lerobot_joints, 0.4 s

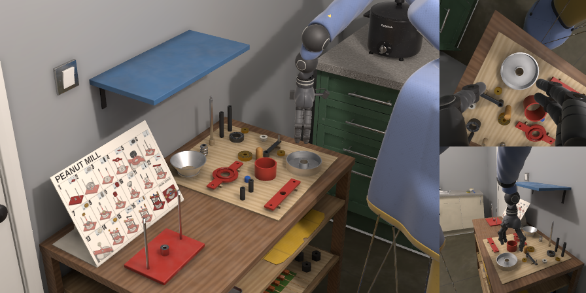R joints 121 12 -113 122 -61 17 61, 566 69 950, 2 0 -100, -74 67 -1, 99, tips 0 -66 177, 15 56 178, -15 56 178. Torso joints 611. Base. Camera -973 1548 2129, 70 -51 -51, -59 -81 -1
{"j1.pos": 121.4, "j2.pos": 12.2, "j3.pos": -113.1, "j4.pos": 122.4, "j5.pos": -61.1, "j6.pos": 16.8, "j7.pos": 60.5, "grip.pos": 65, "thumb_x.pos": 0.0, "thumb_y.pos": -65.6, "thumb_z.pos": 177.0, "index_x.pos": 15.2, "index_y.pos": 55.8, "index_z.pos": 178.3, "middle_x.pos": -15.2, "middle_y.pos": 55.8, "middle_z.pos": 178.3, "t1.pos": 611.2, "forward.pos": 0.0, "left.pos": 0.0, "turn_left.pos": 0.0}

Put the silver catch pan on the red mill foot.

{"j1.pos": 116.8, "j2.pos": 9.8, "j3.pos": -116.5, "j4.pos": 124.2, "j5.pos": -58.1, "j6.pos": 10.0, "j7.pos": 46.2, "grip.pos": 45, "thumb_x.pos": 0.0, "thumb_y.pos": -51.4, "thumb_z.pos": 177.0, "index_x.pos": 15.2, "index_y.pos": 37.2, "index_z.pos": 178.3, "middle_x.pos": -15.2, "middle_y.pos": 37.2, "middle_z.pos": 178.3, "t1.pos": 612.0, "forward.pos": 0.0, "left.pos": 0.0, "turn_left.pos": 0.0}
